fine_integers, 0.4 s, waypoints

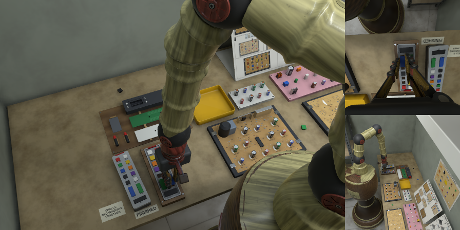R 363 -130 50, 1 0 -100, 83 56 0, 15. Base. Camera 290 287 957, 11 -59 -80, -98 -21 2
36341,-12964,5021,14754,27619,-2,1541,0,0,0

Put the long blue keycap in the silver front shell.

36297,-13014,4522,14760,27600,10,1195,28,-6,0
